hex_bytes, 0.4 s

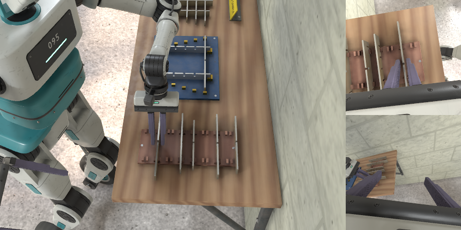R -281 845 413, 83 55 10, -14 38 -92, 128. L -68 1062 733, -1 94 -33, -100 0 5, 19. Base. Camera 1921, -2 79 62, 100 2 0

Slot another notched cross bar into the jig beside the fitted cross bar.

8008008008008008000007D17FC883800800800FFF800800800
